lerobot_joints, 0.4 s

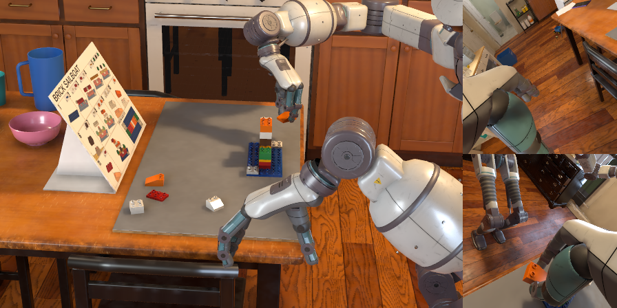R joints 115 69 -78 109 123 -88 -82, 582 -306 102, 0 -1 -100, -54 84 -1, 12, tips 21 36 153, 24 81 155, 8 54 82. L joints 44 71 25 110 72 -90 11, 621 594 229, 0 0 -100, -100 0 0, 119, tips 21 13 152, 30 -130 154, 6 -130 154. Torso joints 284. Base. Camera 632 1672 969, 5 -89 -45, -100 -6 1
{"right_j1.pos": 115.2, "right_j2.pos": 69.1, "right_j3.pos": -77.6, "right_j4.pos": 109.4, "right_j5.pos": 123.3, "right_j6.pos": -88.5, "right_j7.pos": -81.9, "right_grip.pos": 10, "right_thumb_x.pos": 21.1, "right_thumb_y.pos": 35.5, "right_thumb_z.pos": 153.4, "right_index_x.pos": 23.8, "right_index_y.pos": 81.2, "right_index_z.pos": 155.4, "right_middle_x.pos": 8.4, "right_middle_y.pos": 54.2, "right_middle_z.pos": 82.3, "left_j1.pos": 43.7, "left_j2.pos": 70.7, "left_j3.pos": 24.9, "left_j4.pos": 110.2, "left_j5.pos": 72.3, "left_j6.pos": -90.5, "left_j7.pos": 11.3, "left_grip.pos": 100, "left_thumb_x.pos": 21.4, "left_thumb_y.pos": 13.5, "left_thumb_z.pos": 151.9, "left_index_x.pos": 29.9, "left_index_y.pos": -129.6, "left_index_z.pos": 153.6, "left_middle_x.pos": 5.8, "left_middle_y.pos": -130.1, "left_middle_z.pos": 154.5, "t1.pos": 283.7, "forward.pos": 0.0, "left.pos": 0.0, "turn_left.pos": 0.0}

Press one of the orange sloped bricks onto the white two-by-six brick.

{"right_j1.pos": 118.9, "right_j2.pos": 73.8, "right_j3.pos": -76.9, "right_j4.pos": 115.9, "right_j5.pos": 118.0, "right_j6.pos": -71.3, "right_j7.pos": -49.0, "right_grip.pos": 0, "right_thumb_x.pos": 23.2, "right_thumb_y.pos": 56.0, "right_thumb_z.pos": 147.6, "right_index_x.pos": 26.8, "right_index_y.pos": 59.0, "right_index_z.pos": 148.6, "right_middle_x.pos": 8.4, "right_middle_y.pos": 54.2, "right_middle_z.pos": 79.0, "left_j1.pos": 43.7, "left_j2.pos": 70.8, "left_j3.pos": 24.8, "left_j4.pos": 110.2, "left_j5.pos": 72.3, "left_j6.pos": -90.4, "left_j7.pos": 11.3, "left_grip.pos": 100, "left_thumb_x.pos": 21.4, "left_thumb_y.pos": 13.5, "left_thumb_z.pos": 151.9, "left_index_x.pos": 29.9, "left_index_y.pos": -129.6, "left_index_z.pos": 153.6, "left_middle_x.pos": 5.8, "left_middle_y.pos": -130.1, "left_middle_z.pos": 154.5, "t1.pos": 283.2, "forward.pos": 0.1, "left.pos": -0.2, "turn_left.pos": 0.0}
